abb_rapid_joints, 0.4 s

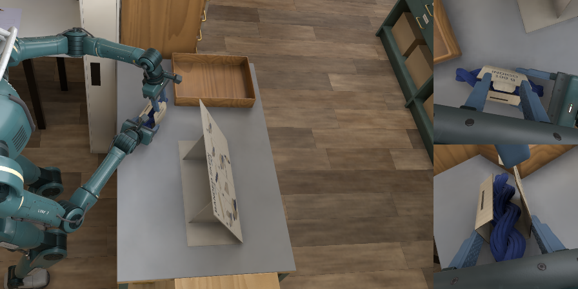R joints 32 1 -47 80 -147 42 -10, 540 139 29, 51 70 -50, 81 -58 1, 70. L joints 65 28 -53 80 -118 93 2, 583 157 124, 21 -15 -97, -61 -79 -1, 44. Torso joints 371. Base. Camera 291 -816 1448, 29 48 -83, 95 -24 19
T_ROB_R: MoveAbsJ [32.2,1.1,-47.4,80.3,-147.4,42.2,-10.3], vmax, fine, tool0;
T_ROB_R: g_MoveTo 70.5;
T_ROB_L: MoveAbsJ [65.2,28.3,-53.2,80.3,-117.9,93.5,2.4], vmax, fine, tool0;
T_ROB_L: g_MoveTo 43.8;
Set_torso [371.0];
Set_base [0.0,0.0,0.0];

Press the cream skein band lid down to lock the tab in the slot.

T_ROB_R: MoveAbsJ [32.3,1.1,-47.4,80.2,-147.3,42.2,-10.4], vmax, fine, tool0;
T_ROB_R: g_MoveTo 70.4;
T_ROB_L: MoveAbsJ [63.8,29.2,-53.3,81.2,-118.3,92.2,2.2], vmax, fine, tool0;
